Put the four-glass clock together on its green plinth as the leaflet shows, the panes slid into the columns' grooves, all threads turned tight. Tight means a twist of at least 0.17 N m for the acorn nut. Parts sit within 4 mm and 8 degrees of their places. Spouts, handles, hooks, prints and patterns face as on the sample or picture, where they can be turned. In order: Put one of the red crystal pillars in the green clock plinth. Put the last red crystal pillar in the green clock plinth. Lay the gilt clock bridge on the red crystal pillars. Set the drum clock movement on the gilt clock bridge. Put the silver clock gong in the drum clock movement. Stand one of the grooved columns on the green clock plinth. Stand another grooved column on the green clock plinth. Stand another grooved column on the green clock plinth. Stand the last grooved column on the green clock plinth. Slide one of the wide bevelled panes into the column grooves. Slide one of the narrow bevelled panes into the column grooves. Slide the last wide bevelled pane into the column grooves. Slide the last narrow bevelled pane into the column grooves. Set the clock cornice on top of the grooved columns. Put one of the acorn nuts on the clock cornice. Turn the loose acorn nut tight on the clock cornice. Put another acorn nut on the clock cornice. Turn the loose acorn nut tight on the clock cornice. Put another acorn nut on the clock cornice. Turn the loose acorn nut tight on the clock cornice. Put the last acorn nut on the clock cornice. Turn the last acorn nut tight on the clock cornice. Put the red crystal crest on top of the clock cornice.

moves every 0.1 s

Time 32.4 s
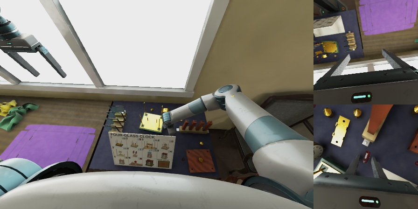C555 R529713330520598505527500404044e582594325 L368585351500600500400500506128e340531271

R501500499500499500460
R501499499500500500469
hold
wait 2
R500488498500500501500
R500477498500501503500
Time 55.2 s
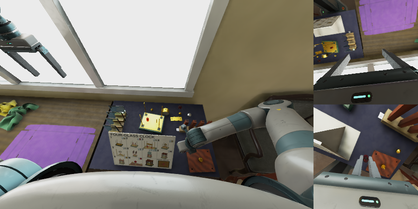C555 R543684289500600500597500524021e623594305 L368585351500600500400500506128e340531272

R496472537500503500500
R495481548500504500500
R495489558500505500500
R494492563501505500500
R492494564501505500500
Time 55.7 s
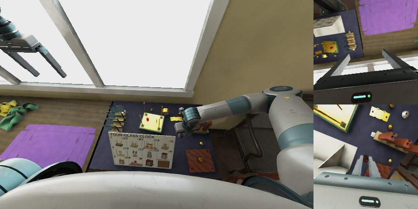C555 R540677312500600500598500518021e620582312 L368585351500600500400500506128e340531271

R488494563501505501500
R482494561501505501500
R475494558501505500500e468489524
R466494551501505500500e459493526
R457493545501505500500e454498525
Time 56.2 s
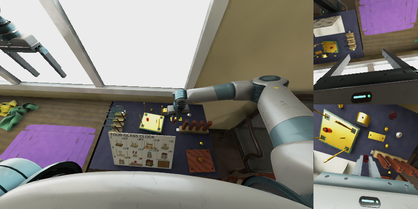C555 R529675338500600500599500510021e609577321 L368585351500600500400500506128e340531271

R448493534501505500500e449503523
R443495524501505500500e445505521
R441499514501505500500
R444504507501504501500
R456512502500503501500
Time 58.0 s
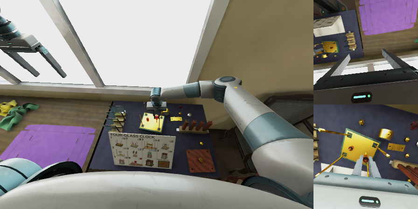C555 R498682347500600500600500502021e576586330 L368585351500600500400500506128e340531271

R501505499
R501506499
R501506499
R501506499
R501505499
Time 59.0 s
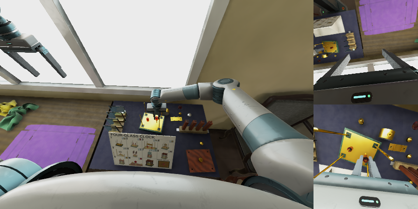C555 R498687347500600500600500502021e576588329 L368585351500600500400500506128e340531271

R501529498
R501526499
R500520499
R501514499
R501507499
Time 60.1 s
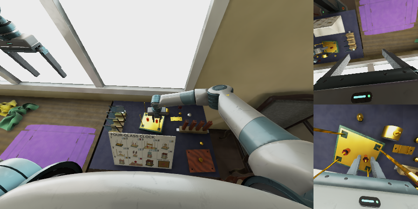C555 R498699347500600500600500502054e573595326 L368585351500600500400500506128e340531271

R501500499500500500525
hold
R501492498
R500480498
R503470497500503500500
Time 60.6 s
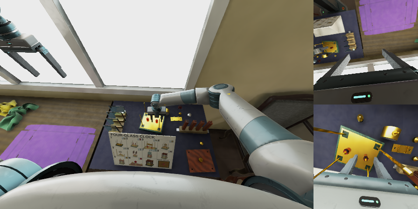C555 R498695347500600500600500501064e573594327 L368585351500600500400500506128e340531271

R507467494500507500500
R516470488500516500500
R528477481500527500500
R539486480500536500500
R548495484500541500500
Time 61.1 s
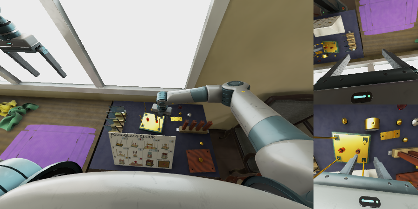C555 R509685341500600501594500466064e586589326 L368585351500600500400500506128e340531271

R550503496499543501500
R551507509499545500500
R548511522499545500500
R543513530500545500500
R540520533500543500500
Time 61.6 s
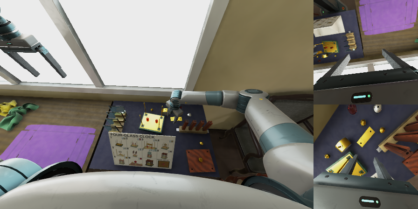C555 R529689349500600499551500414064e603593318 L368585351500600500400500506128e340531271

R538527534501542500500
R535532530501537500500
R529531524501531500500
R520527515501521500500
R511522507501511500500
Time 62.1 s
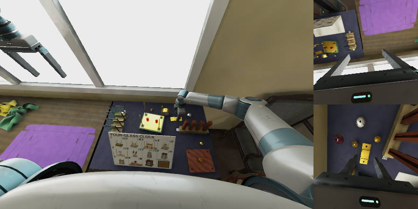C555 R542702360500600499504499400064e605600313 L368585351500600500400500506128e340531271

R504515502
hold
R501502499
hold
hold
R500507499
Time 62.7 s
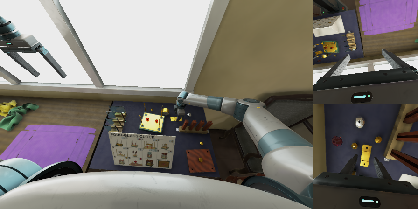C555 R543706361500600500503500400064e604602312 L368585351500600500400500506128e340531271

R500514499
R499518499
R500516499
R500513498
R501510499
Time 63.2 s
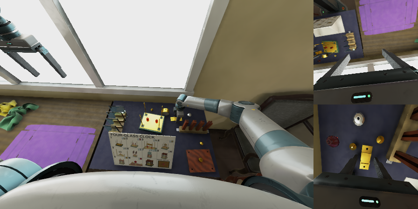C555 R542713361500600500503500400064e601606312 L368585351500600500400500506128e340531271

R501505499
hold
hold
hold
R501499499500500500460
R501499499500500500460
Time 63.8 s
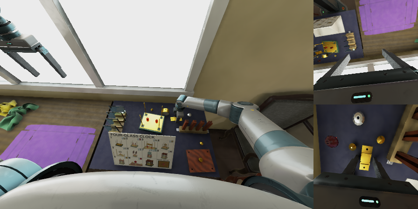C555 R542714361500600500503500400041e600607311 L368585351500600500400500506128e340531271

R501499499500500500460
R500499499500500500490
R500499499500500500490
R500499499500500500490
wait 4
R501493499
R501485498
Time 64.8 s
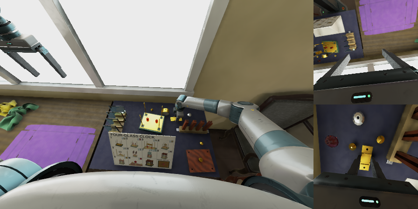C555 R542713360500600500503500400038e600606311 L368585351500600500400500506128e340531271

R498472493500501500500
R494462486500502500500
R489453478500503500500
R485447474500503500500
R482444474500503500500
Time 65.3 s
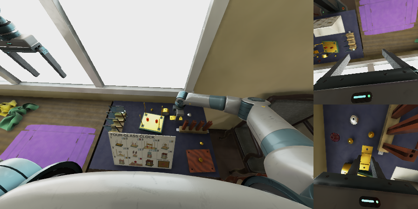C555 R538695353500600501499501400038e607600312 L368585351500600500400500506128e340531271

R479444475499503500500
R476444478499504500500e498479513
R473445481499504500500e491479516
R470444486499504500500e486479518
R468445490500503500500e481480519
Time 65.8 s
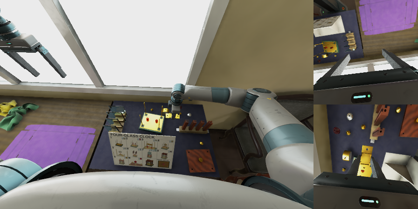C555 R526670345500600500493500400038e607591317 L368585351500600500400500506128e340531271

R469451494500503500500e478481519
R469459497500503500500e475485518
R464468503500504500500e467488519
R456477506500505501500e458493519
R449489510500506501500
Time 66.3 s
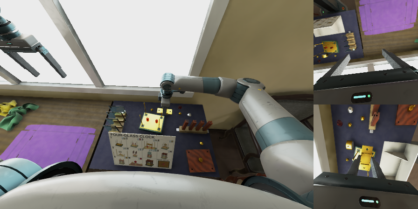C555 R509655346500600500487500401038e594584325 L368585351500600500400500506128e340531271

R446501511500506501500
R451511510500505500500
R460518506501504500500
R475528503501503500500
R487537500
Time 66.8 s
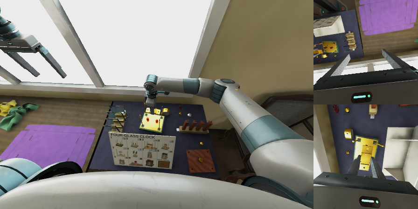C555 R491663349501600500480500402038e575588329 L368585351500600500400500506128e341531271

R494546500501501501500
R496552499
R497549499
R498541499
R499528499
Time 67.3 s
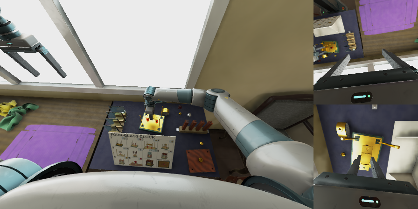C555 R489684349500600500480500402038e569599325 L368585351500600500400500506128e340531271

R500518499
R501509499
hold
hold
hold
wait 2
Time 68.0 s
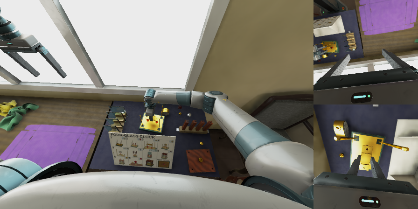C555 R489688349500600500480500402038e568602323 L368585351500600500400500506128e340531271

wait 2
R501499498
R501501498
R500503498
R500503499
R500503499
R501504499
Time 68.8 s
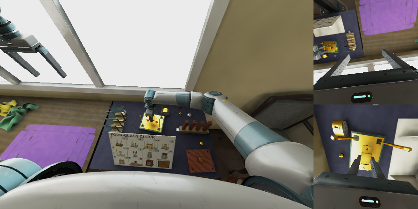C555 R489690349500600500480500402038e568603323 L368585351500600500400500506128e340531271

R501504499
R501504499
R501503499
R501504499
hold
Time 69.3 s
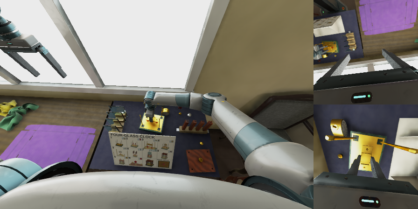C555 R489693349500600500480500402038e567604322 L368585351500600500400500506128e340531271

hold
hold
R501500498500500500524
hold
hold
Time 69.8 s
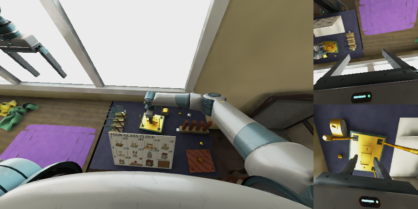C555 R489693349500600500480500402062e567604322 L368585351500600500400500506128e340531271

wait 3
R501497499
R501488500
R503477501
R508465505500499501500
R514457509500498502500
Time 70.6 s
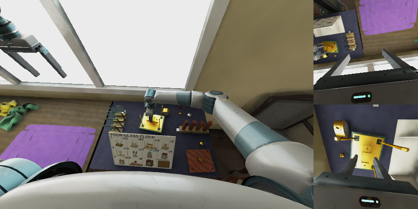C555 R489687350500600500480500402062e569601324 L368585351500600500400500506128e340531271

R519451513500498502500
R522447515500498502500
R522445516500498503500
R522447516500498503500
R522455516501497503500
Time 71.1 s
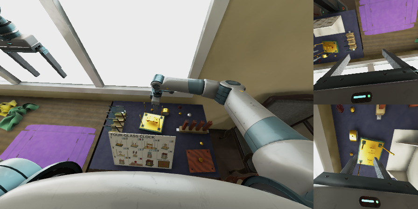C555 R498664357495600501483500401062e581588328 L368585351500600500400500506128e340531271

R524464517501497503500
R531477522500497503500
R537489527500496504500
R539503529500496505500
R535514526501496505500
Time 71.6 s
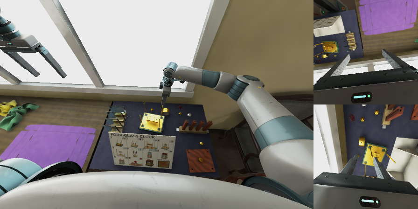C555 R511655368490599501489500401062e594582327 L368585351500600500400500506128e340531271

R526523519
R516529511501498502500
R507539504
R503547501
R501548499
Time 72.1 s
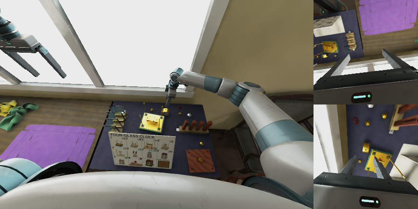C555 R518670373486599501492500400062e596589323 L368585351500600500400500506128e340531271

R501544499
R502534499
R501523499
R501511499
hold
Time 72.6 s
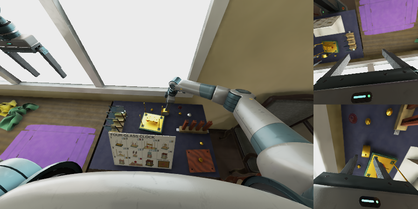C555 R518684373486599501492500400062e592596321 L368585351500600500400500506128e340531271

hold
hold
R499510499
R498522499
R498534499
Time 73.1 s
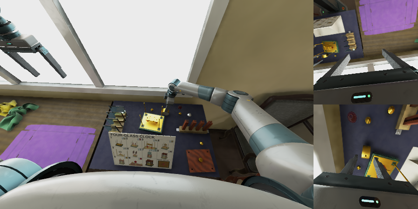C555 R518689374486599501492500400062e591598321 L368585351500600500400500506128e340531271

R500538499
R500537499
R501532499
R501523499
R501516499
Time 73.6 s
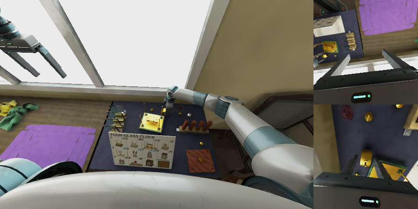C555 R518704374486599501492500400062e585605318 L368585351500600500400500506128e340531271

R501508499
hold
hold
hold
R501499499500500500460
R501499499500501500460
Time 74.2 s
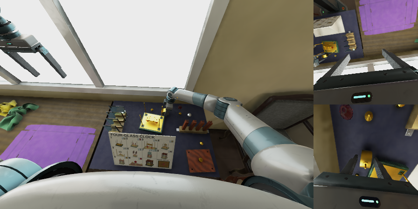C555 R518706374486599501492500400048e584607318 L368585351500600500400500506128e340531271

R501499499500500500460
R500498499500500500464
hold
hold
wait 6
R501491498
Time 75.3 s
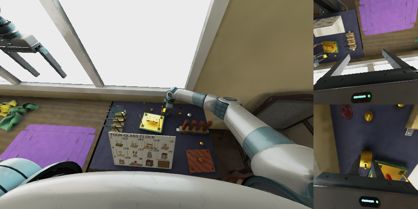C555 R517706374487599501492500400036e584606318 L368585351500600500400500506128e340531271

R501482498
R499468499
R498457499
R496445499500501501500
R495438498
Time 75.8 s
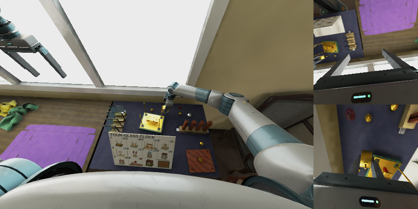C555 R516691373486599501491500400036e589600320 L368585351500600500400500506128e340531271

R495434498
R494433498
R495434498
R494436498
R493444498500501500500
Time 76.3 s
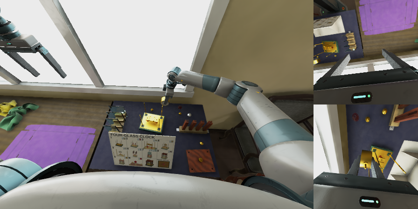C555 R514662373486599502491500400036e594586325 L368585351500600500400500506128e340531271

R490453497
R479465493500502500500
R467473488499503500500
R458483478499504500500
R457491471500504500500
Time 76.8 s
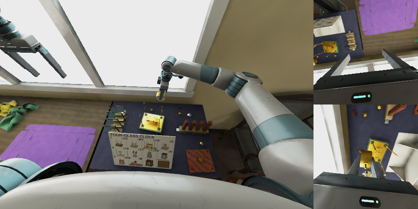C555 R503647369486599501487500401036e588579329 L368585351500600500400500506128e340531271

R464504467500504500500
R473515467500503500500
R483530472500503500500
R489542476500502501500
R492552478500502501500
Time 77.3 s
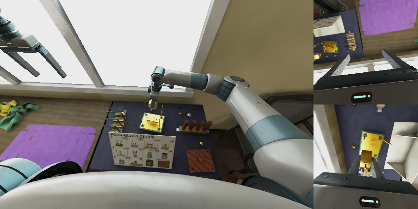C555 R491656357487599502482500402036e581586329 L368585351500600500400500506128e340531271

R494555479
R495550481500502500500
R497541484
R499529490
R500520495
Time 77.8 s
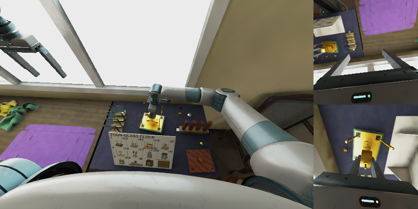C555 R488677349487599502480500402036e579599324 L368585351500600500400500506128e340531271

R501510498
hold
hold
hold
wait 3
R501499499501500502500
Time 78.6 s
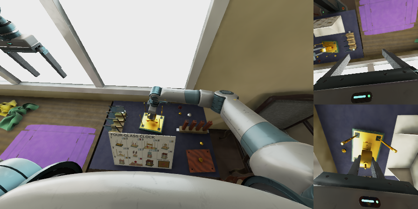C555 R488680349487599502480500402036e578600323 L368585351500600500400500506128e340531271

R501499499502500504500
R502500499502500507500
R502501499502500507500
R502502498501500506500
R502502498
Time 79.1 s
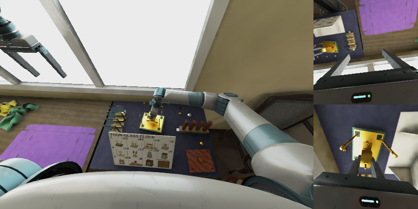C555 R489681349478598505479500402036e584602320 L368585351500600500400500506128e340531271

R502501499
R502500499
R502500499
R502501498500500498500
R501502499499500495500
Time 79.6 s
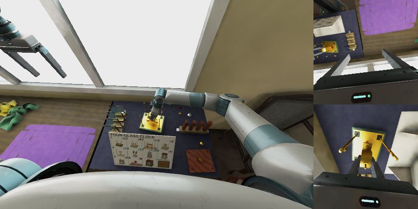C555 R489682349478597505480500402036e584603320 L368585351500600500400500506128e340531271

R499503499499500493500
R497503500498500493500
R498502500499500495500
hold
hold
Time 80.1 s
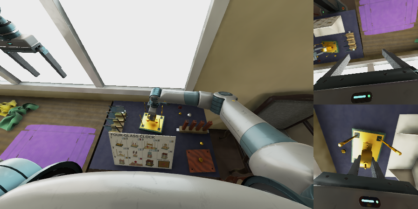C555 R488683350487599503480500402036e578602322 L368585351500600500400500506128e340531271

hold
hold
hold
R501500498
hold
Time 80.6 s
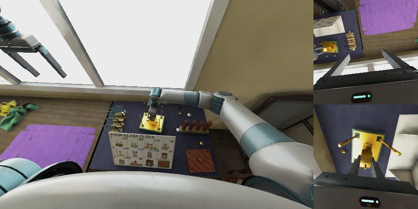C555 R488683350487599503480500402036e578602322 L368585351500600500400500506128e340531271

hold
hold
R501500499500500500522
hold
hold
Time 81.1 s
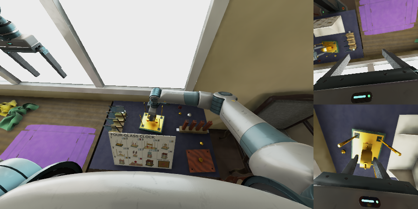C555 R488684349487599503480500402058e578602322 L368585351500600500400500506128e340531271

hold
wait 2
R501494498
R501483498
R501469499
R501456500
